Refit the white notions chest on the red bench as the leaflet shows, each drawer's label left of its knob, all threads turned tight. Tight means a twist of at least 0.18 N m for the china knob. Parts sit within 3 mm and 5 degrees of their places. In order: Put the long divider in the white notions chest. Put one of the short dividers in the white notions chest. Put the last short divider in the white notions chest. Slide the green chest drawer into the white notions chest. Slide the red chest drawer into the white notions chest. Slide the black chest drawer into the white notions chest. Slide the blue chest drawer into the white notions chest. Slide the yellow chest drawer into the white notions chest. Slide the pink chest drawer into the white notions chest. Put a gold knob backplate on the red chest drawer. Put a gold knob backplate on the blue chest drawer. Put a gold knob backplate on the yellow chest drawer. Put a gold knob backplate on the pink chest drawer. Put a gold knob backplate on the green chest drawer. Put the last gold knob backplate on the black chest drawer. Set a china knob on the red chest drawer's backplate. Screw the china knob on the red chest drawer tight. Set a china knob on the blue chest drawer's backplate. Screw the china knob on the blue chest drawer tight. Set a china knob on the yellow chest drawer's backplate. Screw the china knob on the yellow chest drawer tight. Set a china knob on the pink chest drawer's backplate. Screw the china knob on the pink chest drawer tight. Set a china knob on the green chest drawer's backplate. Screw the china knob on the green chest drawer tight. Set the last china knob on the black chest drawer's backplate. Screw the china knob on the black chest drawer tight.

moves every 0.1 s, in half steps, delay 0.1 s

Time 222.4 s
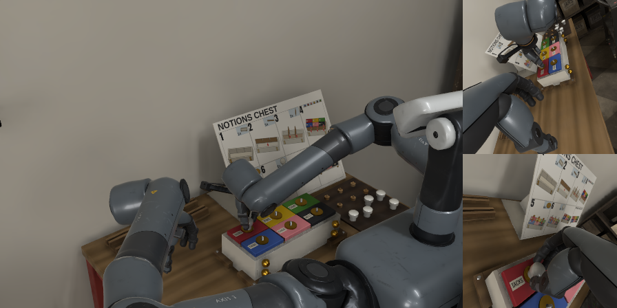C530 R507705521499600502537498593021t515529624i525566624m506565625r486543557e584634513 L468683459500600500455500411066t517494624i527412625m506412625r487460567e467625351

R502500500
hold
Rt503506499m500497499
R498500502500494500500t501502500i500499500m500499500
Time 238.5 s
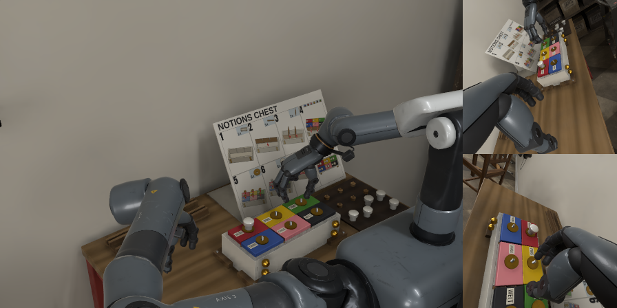C530 R543696535500600502400500491040t517519623i526575625m506575625r487540566e647630512 L468683459500600500455500411066t517494624i527412625m506412625r487460567e467625351

R591500545500496500500
R591498545500496500500
R591498543500494498500
R591500543500494498500
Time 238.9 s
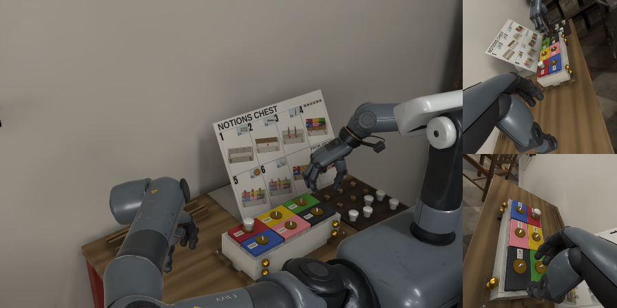C530 R563695544500600502401500488040t517519623i526575625m506575625r487540566e659629504 L468683459500600500455500411066t517494624i527412625m506412625r487460567e467625351

R591500543
R591500543500496498500
R591500543500494498500
R591500543
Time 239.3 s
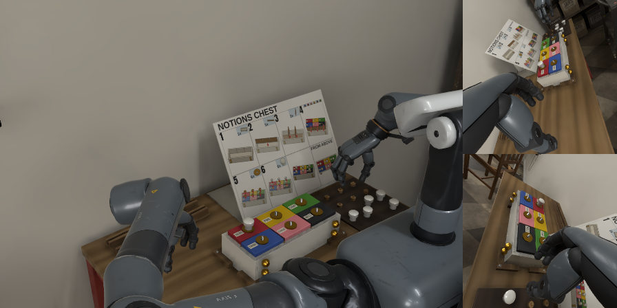C530 R584695553501600502401501484040t517519623i526575625m506575625r487540566e666629498 L468683459500600500455500411066t517494624i527412625m506412625r487460567e467625351

R593500545500496500500
R593500545500494500500
R591500543
R587508543500496498500
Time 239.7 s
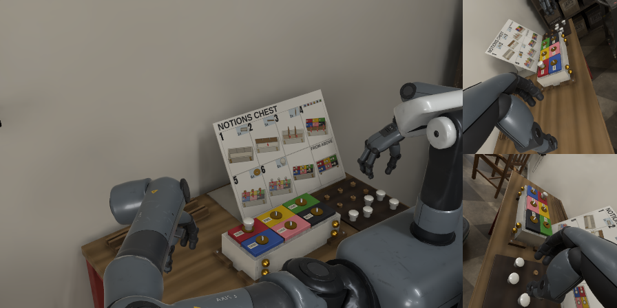C530 R605695562501600502402501480040t517519623i526575625m506575625r487540566e669629495 L468683459500600500455500411066t517494624i527412625m506412625r487460567e467625351

R581526539500496498500
R561548530
R532572515498498500500e485514520
R508582504e483516521
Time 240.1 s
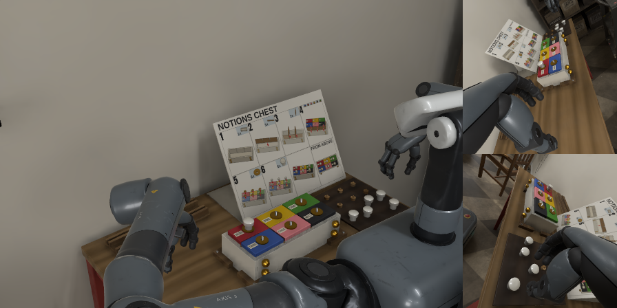C530 R621703569501600502402502478040t517519623i526575625m506575625r487540566e668631496 L468683459500600500455500411066t517494624i527412625m506412625r487460567e467625351

R498568500e488512516
R500550498
R500522498
hold
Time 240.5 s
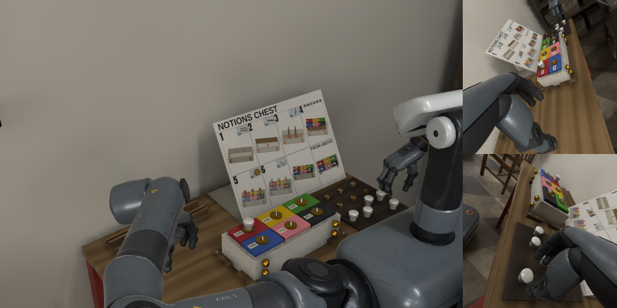C530 R621716569501600501403502478040t517519623i526575625m506575625r487540566e665634500 L468683459500600500455500411066t517494624i527412625m506412625r487460567e467625351

R500498500
hold
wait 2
R498498500
hold
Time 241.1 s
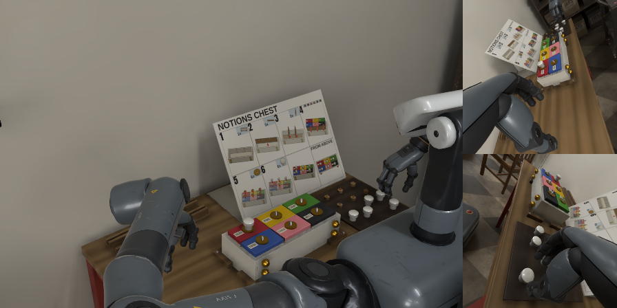C530 R621716569502600502403502478040t517519623i526575625m506575625r487540566e665634501 L468683459500600500455500411066t517494624i527412625m506412625r487460567e467625351

hold
R500522498
R500544498
R500550500500502500500
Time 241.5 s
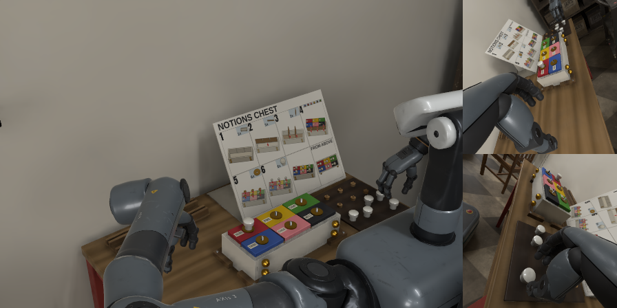C530 R621720568502600501403502478040t517519623i526575625m506575625r487540566e665634501 L468683459500600500455500411066t517494624i527412625m506412625r487460567e467625351

R500542500
R500524500
hold
hold
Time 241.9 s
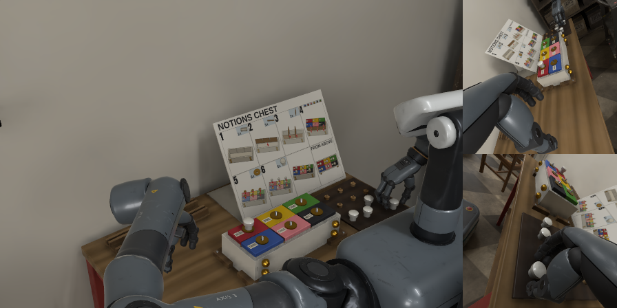C530 R621727569502600501402502478040t517519623i526575625m506575625r487540566e663637503 L468683459500600500455500411066t517494624i527412625m506412625r487460567e467625351

Rt500503500i500496500m500497500
Rt500505500i499494500m500495500
Rt500505500i499494500m500495500
Rt500504500i499494500m500495500
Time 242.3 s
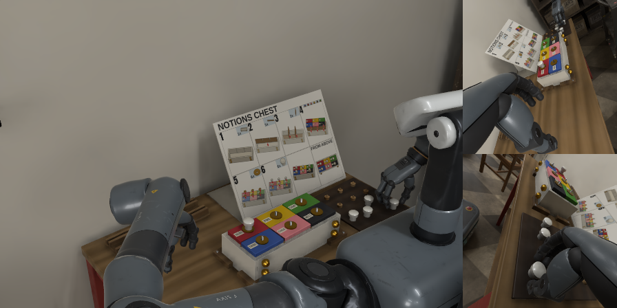C530 R621727569502600502402502478033t517522624i526571625m506572625r487540566e663637503 L468683459500600500455500411066t517494624i527412625m506412625r487460567e467625351

Rt500504500i499494500m500495500
Rt500504500i499494500m500495500
Rt500504500i499493500m500495500
Rt500499500i500499499m500495500
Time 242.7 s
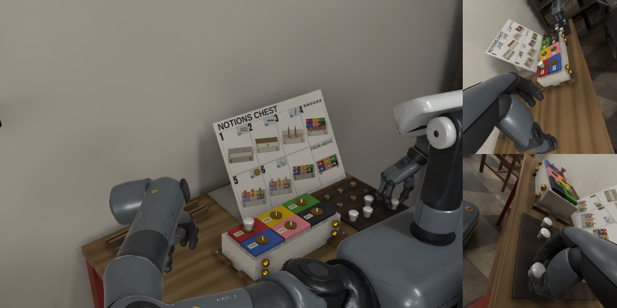C530 R621727569502600502402502478023t516526624i525565625m506566625r487540566e663637503 L468683459500600500455500411066t517494624i527412625m506412625r487460567e467625351

Rm500495500
Rt501503500i500496499m500499500
Rt501509498i499493499m500499499r500500499
Rr500500497
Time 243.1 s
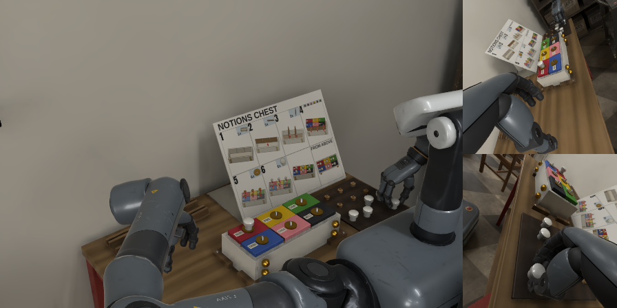C530 R621727569502600502402502478022t516524624i525563625m506563625r487540566e663637503 L468683459500600500455500411066t517494624i527412625m506412625r487460567e467625351

hold
Rr500500497
Rt501507499m500498499r500500497
hold
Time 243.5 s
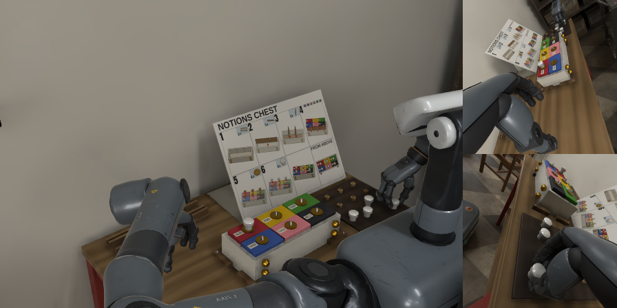C530 R621727569502600502402502478021t516526623i525563625m506563625r487541563e663637503 L468683459500600500455500411066t517494624i527412625m506412625r487460567e467625351

Rr500501497
R500496500
R500474500
R500448500
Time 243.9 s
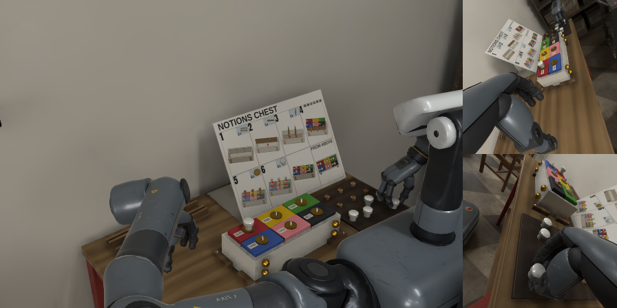C530 R621726569502600502402502478021t516525624i525563625m506563624r487541560e663637503 L468683459500600500455500411066t517494624i527412625m506412625r487460567e467625351

R500426498
R502412500
R500408500500498500500
R498408500
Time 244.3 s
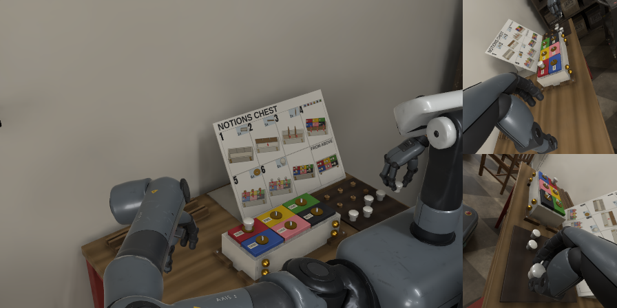C530 R621709569501600502402502479021t516525624i525563625m506563624r487542559e666633499 L468683459500600500455500411066t517494624i527412625m506412625r487460567e467625351

R488414494500496500500t501508498
R473422483500490500500r500500499
R445450466500480498500
R419482451500470498500t502508499
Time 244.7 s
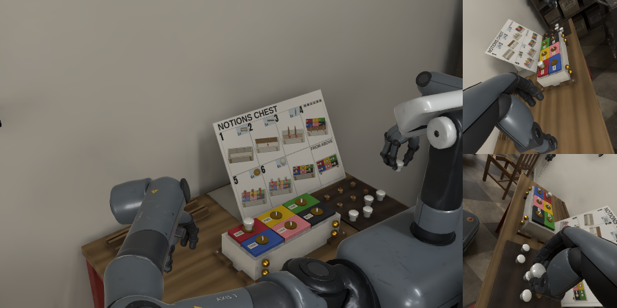C530 R617691566501600502404502473021t516526623i525563625m506563624r487542559e668629495 L469683459500600500455500411066t517494624i527412625m506412625r487460567e467625351

R408500445498466500500
R406502443498466500500e475498523
R410500443500466500500e471496525
R410498443500466500500e467500529
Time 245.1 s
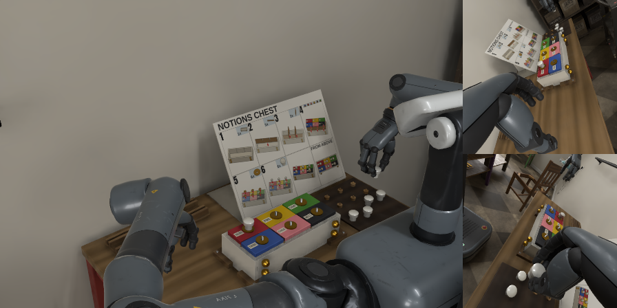C530 R596691555502600502414502449021t516526624i525563625m506563624r487542558e665629499 L468683459500600500455500411066t517494624i527412625m506412625r487460567e467625351

R410500443500466500500e461506535
R410500443498468500500e457506535
R410500443498468500500e449504536
R408500445500466502500e439504538
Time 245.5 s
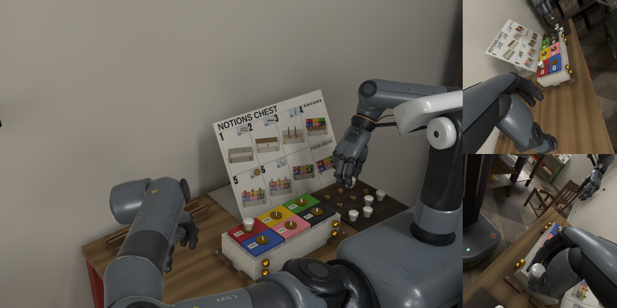C530 R575691543502600502429503429021t516526624i525563625m506563624r487541558e656629506 L468683459500600500455500411066t517494624i527412625m506412625r487460567e467625351

R408500445500466502500e433508538
R410500443500466500500t501509498i499493498r500501499e427508536
R410500443500468500500t501510498e421506532
R408500443498468500500r500501498e413508527
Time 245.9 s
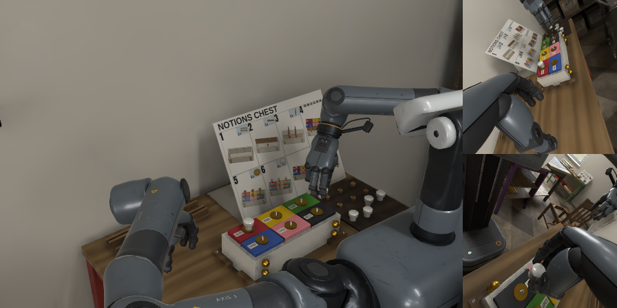C530 R554691531501600502450503413021t516526624i525563625m506563624r487542558e642631515 L468683459500600500455500411066t517494624i527412625m506412625r487460567e467625351

R408500445498466502500e405510523
R408500445500466502500t502509498e403508515
R410498445500468500500e400508507
R410502445500468500500e392516501
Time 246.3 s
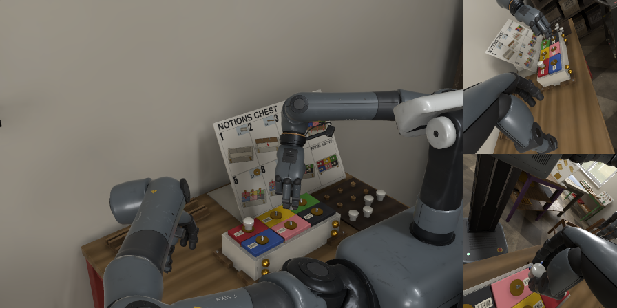C530 R533691519501600502474502403021t516526624i525563625m506563624r486543556e621632520 L468683459500600500455500411066t517494624i527412625m506412625r487460567e467625351

R419522451500470502500e404518493
R435542460500476502500
R465550477
R490550494500496500500
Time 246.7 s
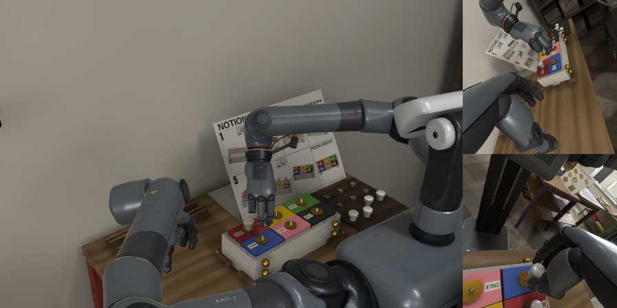C530 R516697510501600502494502400021t516526624i525563625m506563624r486543556e599636519 L468683459500600500455500411066t517494624i527412625m506412625r487460567e467625351

R502530500
hold
R500500500
hold
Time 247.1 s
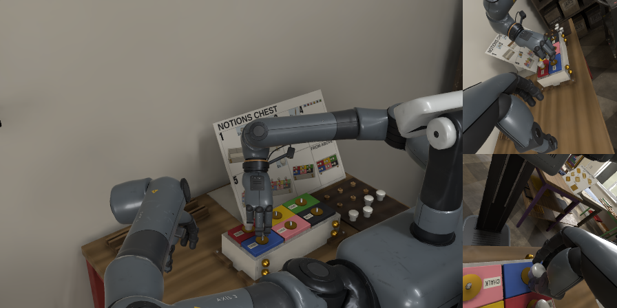C530 R516703510501600502495502400021t516526624i525563625m506563624r486543556e597640519 L468683459500600500455500411066t517494624i527412625m506412625r487460567e467625351

hold
R502500498498500498500
R502498496496500496500
R500500496498500496500 L500500498
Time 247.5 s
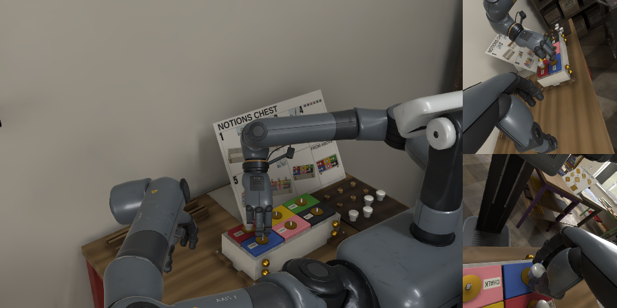C530 R516703509502600501495501400021t516526624i525563625m506563624r486543556e597640519 L468683459500600500455500411066t517494624i527412625m506412625r487460567e467625351

R498502498
R500504500
R500506500
R502508500 L502500502
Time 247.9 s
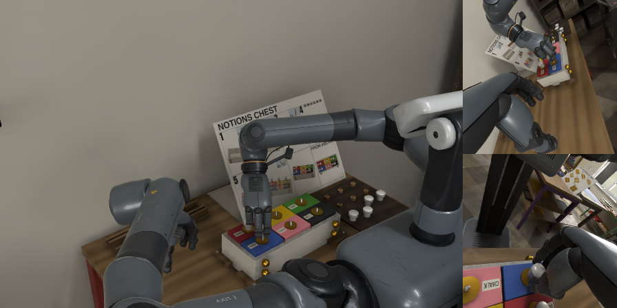C530 R516703509504600501495501400021t516526624i525563625m506563624r486543556e596641519 L468683459500600500455500411066t517494624i527412625m506412625r487460567e467625351

R502508500
R500508500
R500508500
R500506500
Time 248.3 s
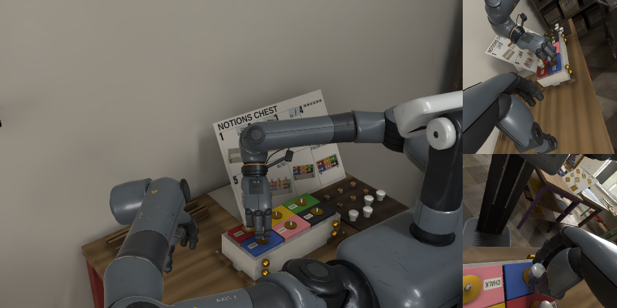C530 R516705509504600501495501400021t516526624i525563625m506563624r486543556e596642519 L468683459500600500455500411066t517494624i527412625m506412625r487460567e467625351

R500504500
R500502500
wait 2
R502502502502528504500e534486507
R502502502504558508500
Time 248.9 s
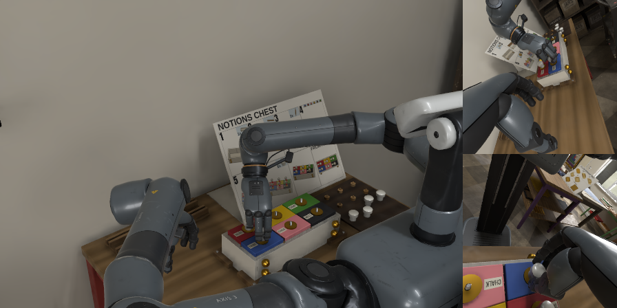C530 R516706509503600501495501400021t516526624i525563625m506563624r486543556e596642519 L469683459500600500455500411066t517494624i527412625m506412625r487460567e467625351

R504502502504582506500
R502502502500598502500e584460505
R502502502498598502500
R502502502500594500500 L498500500
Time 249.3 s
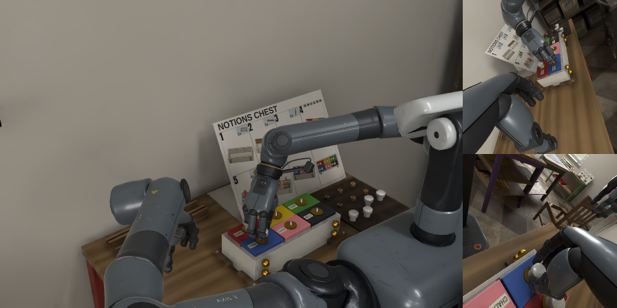C530 R516706510500600502441502419021t515526624i525563625m506563624r486543556e612636521 L469683459500600500455500411066t517494624i527412625m506412625r487460567e467625351

R500502500500580500500e533436483
R500502498500558502500
R502504500500546500500e497438478
R502504500500544500500
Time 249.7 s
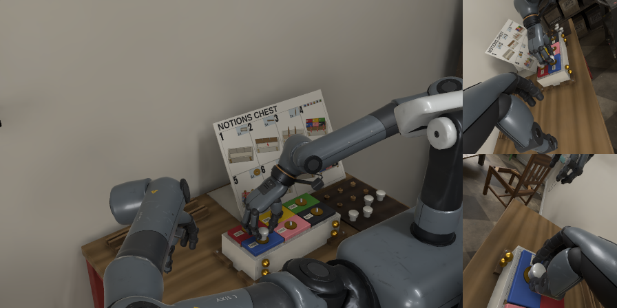C530 R516705510499600502406500465021t515526624i525562625m506563624r486543556e620623518 L468683459500600500455500411066t517494624i527412625m506412625r487460567e467625351

R502502500500544500500
R502502500500546500500e502486494
R502504498500552500500t504509499i499492498m500498500
R500502498500554500500
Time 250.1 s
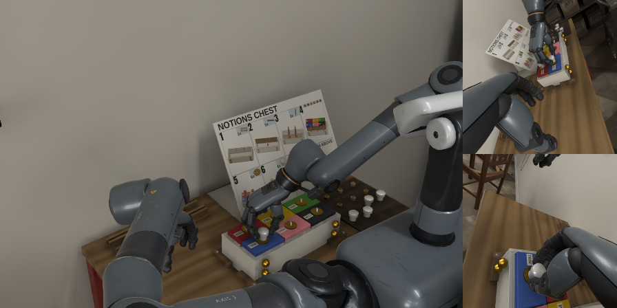C530 R516705509499600502400499497021t515526624i525562625m506563624r486543556e618614514 L468683459500600500455500411066t517494624i527412625m506412625r487460567e467625351

R500502500500558500500
R500504500500576500500e486530512
R500504498500596500500
R500504498502604500500e430510502
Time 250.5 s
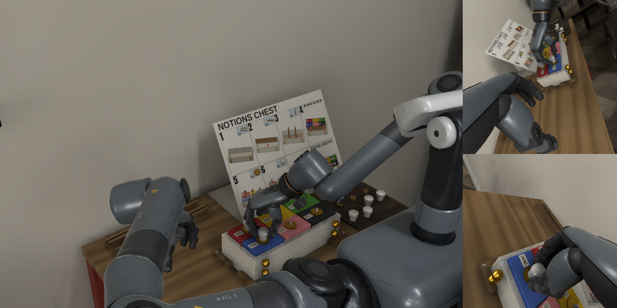C530 R516705509500600501410499543020t516526624i525563625m506563625r486543556e619622517 L468683459500600500455500411066t517494624i527412625m506412625r487460567e467625351

R498504498502604500500
R498504498500606500500e402502487
R498504498500606498500
R498504500502606498500
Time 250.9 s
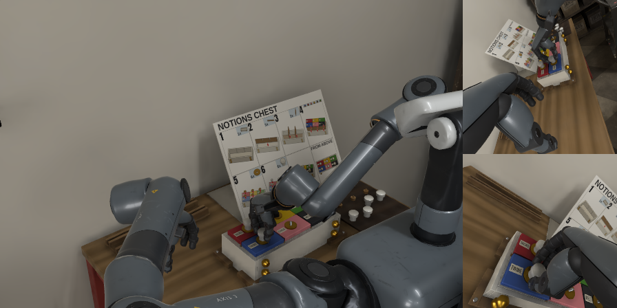C530 R516705509498600501467499595020t516526624i525562625m506563625r486543556e603623516 L468683459499600500455500411066t517494624i527412625m506412625r487460567e467625351

R500504498500598498500e421518477
R500502498500560498500
R500502498500522498500 L500500500
hold
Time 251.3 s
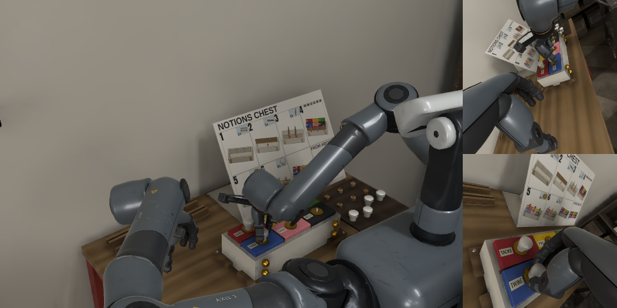C530 R515705509498600502531499595020t516526624i525562625m506563625r486543556e588626513 L468683459500600500455500411066t517494624i527412625m506412625r487460567e467625351

hold
R500502498500494498500t502506498i500494498m500499499
R500500498500482498500t500502500i500498500m500499500
R500498498500460500500t500499500i500501500m500501500
